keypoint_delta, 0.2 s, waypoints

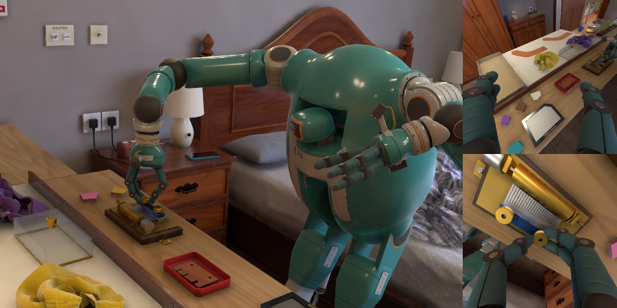R -184 568 1342, 0 100 -1, -97 0 23, 15, tips 0 -17 145, 12 15 146, -12 15 146. L 195 323 932, -91 41 -8, -1 17 99, 126, tips 0 75 145, 12 -74 147, -12 -74 147. Base. Camera 630, 2 31 95, 100 -7 0

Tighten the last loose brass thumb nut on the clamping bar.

R500500499480500494519500506t500517493i500489496m500488495 L500500500
